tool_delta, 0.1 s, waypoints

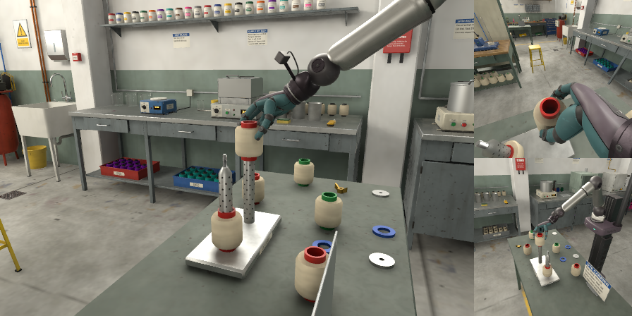R 32 175 855, -52 81 -28, -50 -2 87, 66, tips 15 7 125, 24 88 126, 6 87 125, -10 43 56, -22 42 51. Base. Camera 456, 0 28 96, 100 1 0

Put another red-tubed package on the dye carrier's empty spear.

R474499535501502500486t501522498i499490500m500489499r500499500l501499501
